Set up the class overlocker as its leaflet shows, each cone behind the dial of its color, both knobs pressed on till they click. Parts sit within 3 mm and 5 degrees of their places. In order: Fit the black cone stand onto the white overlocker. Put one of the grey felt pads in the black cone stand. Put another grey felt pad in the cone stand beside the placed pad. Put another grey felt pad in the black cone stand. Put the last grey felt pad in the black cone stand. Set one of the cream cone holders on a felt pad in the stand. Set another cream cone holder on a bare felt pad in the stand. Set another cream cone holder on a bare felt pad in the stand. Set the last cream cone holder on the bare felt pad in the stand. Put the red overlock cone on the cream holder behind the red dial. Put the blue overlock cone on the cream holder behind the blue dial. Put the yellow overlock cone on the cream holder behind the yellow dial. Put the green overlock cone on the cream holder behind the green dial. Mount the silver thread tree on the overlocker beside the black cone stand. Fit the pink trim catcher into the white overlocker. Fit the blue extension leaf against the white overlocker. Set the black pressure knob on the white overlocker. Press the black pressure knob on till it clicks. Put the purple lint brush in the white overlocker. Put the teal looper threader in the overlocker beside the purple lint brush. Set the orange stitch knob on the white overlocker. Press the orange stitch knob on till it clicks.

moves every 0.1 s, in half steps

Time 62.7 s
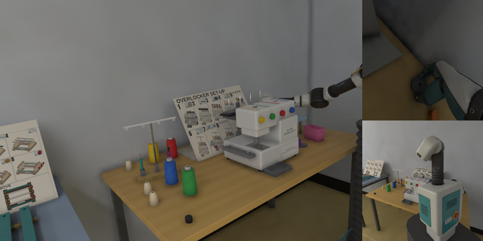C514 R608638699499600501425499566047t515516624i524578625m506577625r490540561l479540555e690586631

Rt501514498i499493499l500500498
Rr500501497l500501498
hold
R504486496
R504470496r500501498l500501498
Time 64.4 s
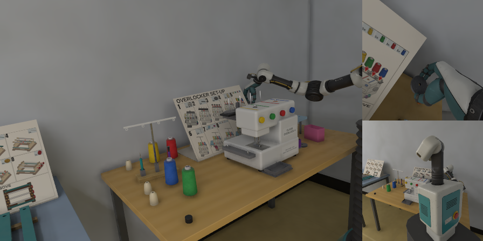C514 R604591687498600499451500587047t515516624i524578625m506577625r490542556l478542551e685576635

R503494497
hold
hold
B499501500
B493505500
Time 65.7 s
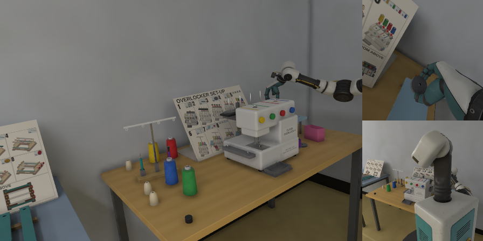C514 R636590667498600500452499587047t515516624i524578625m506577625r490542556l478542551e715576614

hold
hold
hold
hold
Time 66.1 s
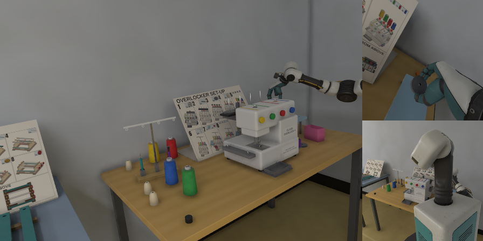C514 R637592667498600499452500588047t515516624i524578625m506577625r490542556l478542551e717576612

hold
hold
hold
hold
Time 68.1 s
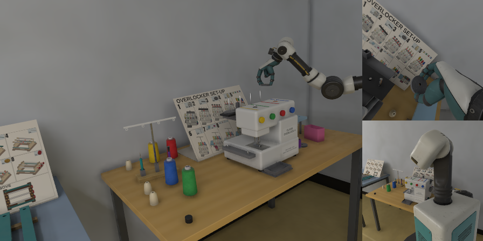C514 R611555626497600499436499577047t515516624i524578625m506577625r490542556l478542551e679562580

R439474398503482500500
R447490411504480498500
R456502425504480498500
R476512455503486497500
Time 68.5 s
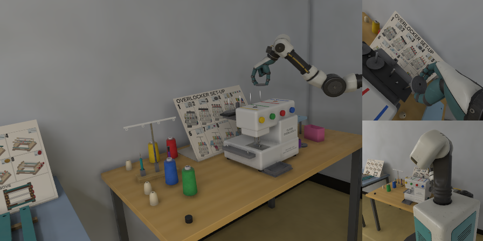C514 R600553609498600501427498568047t515516624i524578625m506577625r490542556l478542551e673558567

R492514482
R503510497
hold
hold
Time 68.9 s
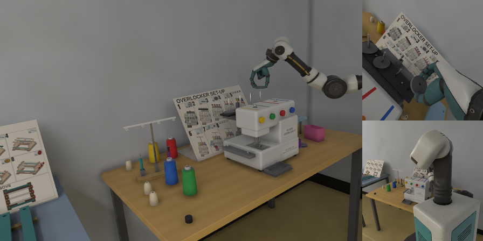C514 R599556607499600501425498566047t515516624i524578625m506577625r490542556l478542551e673560566

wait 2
R501500499501500499500
R501504499501500496500
R503510497501500496500
R504514498
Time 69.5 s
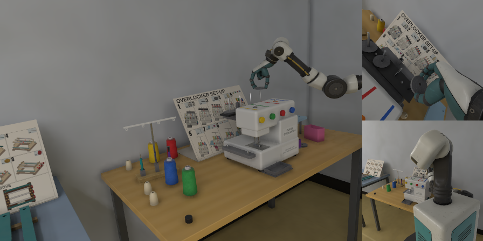C514 R599557607501600502425500566047t515516624i524578625m506577625r490542556l478542551e673560565

R504522498501500499500
R503528500
R503546497
R503562497
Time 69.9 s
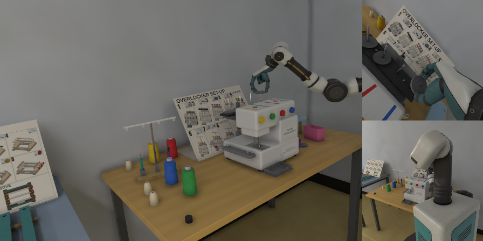C514 R599564607502600502425500566047t515516624i524578625m506577625r490542556l478542551e674565566

R503568497
R503560500
R503540500
R503522497t500511499i500495500m500495499r500501500
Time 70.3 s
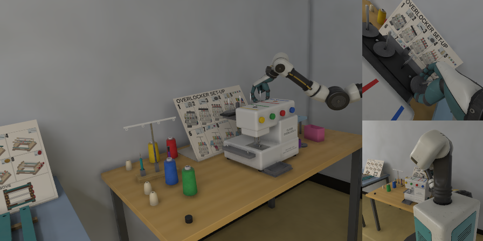C514 R599576607502600502425500566047t515516624i524578625m506577625r490542556l478542551e677574567

R503506497t500504500i500498500m500498500
Rt500499500i500501500m500501500r500499500
Rt500497500i500503500m500503500r500499500
Rt500495500i500505500m500505500
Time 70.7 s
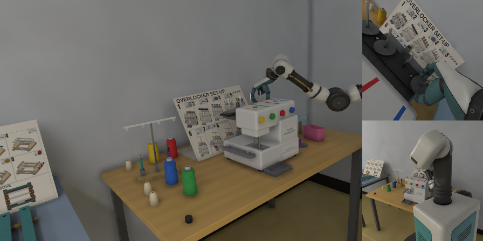C514 R599577607502600502425500566050t515514624i524580625m506579625r490542556l478542551e678575567

Rt500489500i500510500m500511500r500499504l500498504
R503496497t500492500i500507500m500509500l500499503
Rm500505500r500499507l501498506
Rm500501500l500499502
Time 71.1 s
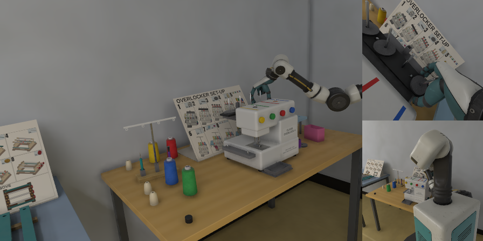C514 R599577607502600502425500566068t515505625i524588625m506588625r491540560l478540554e678575567

Rr500499503l501498503
Rr500500502l501499503
Rr500500502
hold
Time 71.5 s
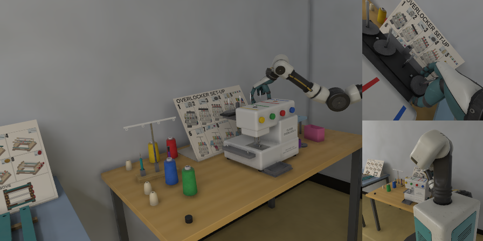C514 R599577607502600502425500566068t515505624i524588625m506588625r491540565l479539558e678575567

Rr499500502l500500501
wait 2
R501476499
R501454499
R503422497
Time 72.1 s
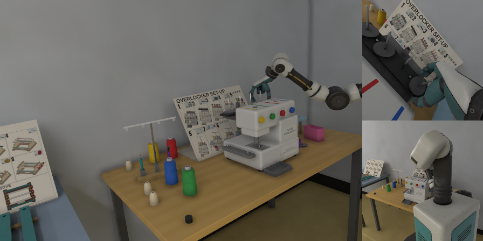C514 R599574607501600502425500566068t515505624i524588625m506588625r490540566l479539559e677573567

R504410498i500501500
R507422504500500503500
R514454511499500504500
R533500529500500506500
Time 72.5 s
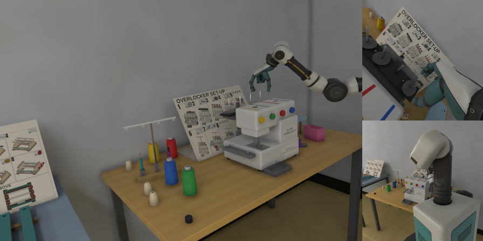C514 R600561607500600502425499566069t515505624i524589625m506588625r490540566l479539559e674564567

R553532543500500506500
R572562546500500506500
R580570538
R585576521500500503500
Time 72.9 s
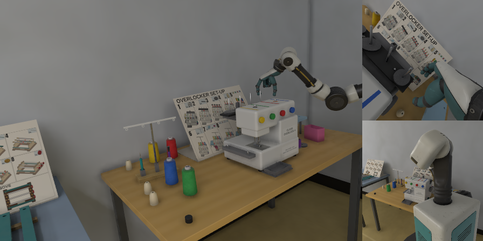C514 R611571616496600502425496566069t515505624i524589625m506588625r490540566l479539559e685579580

R586578505499500501500
R585580489
R583582480
R578584470
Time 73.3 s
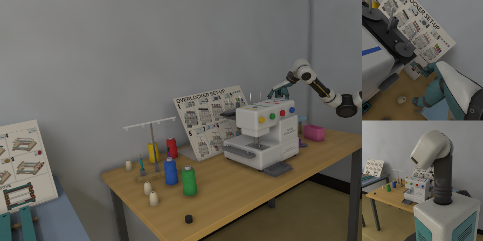C514 R628587615496600502425495566069t515505624i524589625m506588625r490540566l479539559e709593597

R573584461
R567584453
R564588447
R558590445497500497500
